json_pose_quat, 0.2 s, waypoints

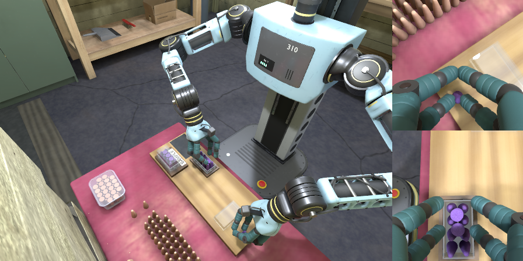R 440 20 82, 0 50 -86, 100 0 0, 28, tips 19 -22 131, 19 22 131, -19 22 131, -19 -22 131. L 527 263 68, 41 -29 -87, -57 -82 0, 0, tips 19 7 130, 19 -6 130, -19 -10 131, -19 10 131. Base. Camera 760 349 710, -43 -52 -73, -78 63 0
{"right": {"position": [0.440, 0.020, 0.082], "rotation": [0.184, -0.682, -0.683, -0.185], "gripper": 0.028, "thumb": [0.019, -0.022, 0.131], "index": [0.019, 0.022, 0.131], "middle": [-0.019, 0.022, 0.131], "ring": [-0.019, -0.022, 0.131]}, "left": {"position": [0.527, 0.263, 0.068], "rotation": [0.078, 0.922, -0.289, 0.247], "gripper": 0.000, "thumb": [0.019, 0.007, 0.130], "index": [0.019, -0.006, 0.130], "middle": [-0.019, -0.010, 0.131], "ring": [-0.019, 0.010, 0.131]}, "base": [0.000, 0.000, 0.000]}

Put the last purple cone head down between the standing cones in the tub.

{"right": {"position": [0.442, 0.019, 0.100], "rotation": [0.210, -0.690, -0.665, -0.194], "thumb": [0.019, -0.021, 0.131], "index": [0.019, 0.022, 0.132], "middle": [-0.019, 0.023, 0.131], "ring": [-0.019, -0.023, 0.131]}, "left": {"position": [0.527, 0.263, 0.093], "rotation": [0.087, 0.922, -0.284, 0.248], "thumb": [0.019, 0.005, 0.129], "index": [0.019, -0.003, 0.129], "middle": [-0.019, -0.004, 0.129], "ring": [-0.019, 0.005, 0.129]}}
